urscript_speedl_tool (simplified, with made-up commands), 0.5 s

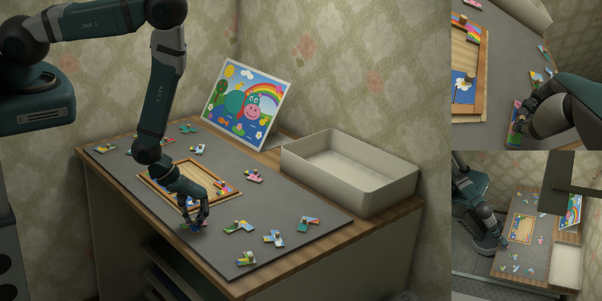R -73 813 1189, 0 100 -3, 100 0 -3, 5, tips 15 36 125, 21 59 126, 4 55 125. Camera 850, 1 45 89, 100 -2 0

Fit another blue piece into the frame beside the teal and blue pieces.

speedl(in_tool([0.000, 0.000, 0.000, 0.00, 0.00, 0.00]), a=5)
rq_move(255)
set_thumb([0.003, 0.016, -0.003])
set_index([0.000, -0.007, -0.001])
set_middle([0.002, 0.001, -0.002])
